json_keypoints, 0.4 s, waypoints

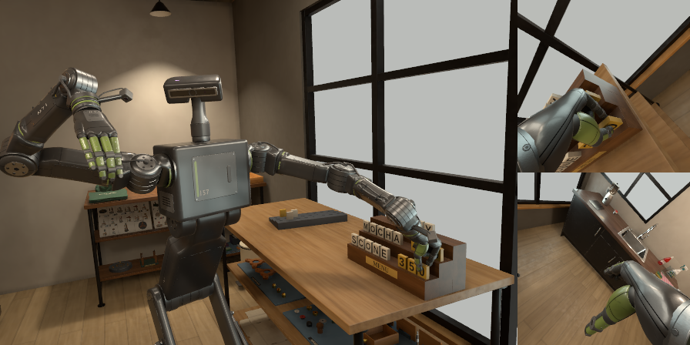R 304 -388 466, 0 0 -100, 100 0 0, 96, tips 15 -12 123, 21 106 124, 4 106 125, -13 107 122, -28 104 102. L 587 409 96, -21 11 -97, -29 -96 -5, 5, tips 15 -30 125, 16 -56 126, 7 -45 63, -10 -43 56, -22 -41 51. Base. Camera 1154 -614 566, -79 59 -15, 61 79 -6
{"right": {"points": [303.9, -388.1, 585.6, 245.8, -388.0, 465.6, 361.8, -387.9, 465.5], "thumb": [15.0, -12.1, 123.1], "index": [21.1, 105.7, 124.2], "middle": [4.0, 106.3, 125.3], "ring": [-12.5, 106.7, 121.6], "little": [-28.1, 104.4, 102.2]}, "left": {"points": [611.8, 395.7, 212.3, 583.6, 397.0, 95.0, 590.8, 420.7, 96.2], "thumb": [15.4, -30.4, 124.5], "index": [16.1, -55.9, 126.1], "middle": [6.7, -44.6, 62.8], "ring": [-9.8, -42.9, 55.6], "little": [-21.9, -41.5, 51.0]}, "base": [0.0, 0.0, 0.000]}

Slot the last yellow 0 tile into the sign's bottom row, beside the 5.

{"right": {"points": [303.9, -387.4, 585.7, 245.9, -387.3, 465.7, 361.9, -387.2, 465.7], "thumb": [14.9, -12.0, 123.1]}, "left": {"points": [612.1, 396.0, 216.6, 582.4, 391.6, 99.0, 592.6, 426.0, 100.6], "thumb": [15.3, -23.7, 124.5], "index": [15.3, -68.8, 125.2], "middle": [6.7, -43.7, 69.5], "ring": [-9.7, -40.6, 61.7], "little": [-20.9, -39.3, 56.1]}, "base": [-0.2, 0.1, 0.000]}
